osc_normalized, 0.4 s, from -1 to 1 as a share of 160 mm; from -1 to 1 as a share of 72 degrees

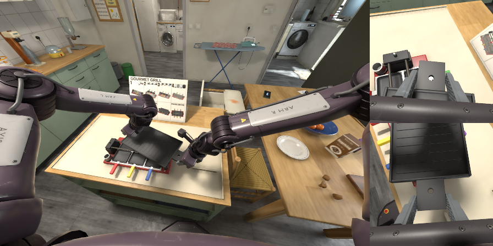R 411 29 148, 21 43 -88, 90 -44 0, 52. L 563 334 150, 31 62 -73, 90 -44 0, 52. Base. Head 3 46. Camera 138 5 665, 69 4 -72, 5 -100 0

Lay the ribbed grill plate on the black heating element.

[0.245, 0.269, 0.000, 0.002, -0.002, 0.195, 0.24, -0.252, 0.440, -0.001, 0.005, 0.000, 0.195, 0.24, 0.000, 0.000, 0.000, 0.000, 0.000]
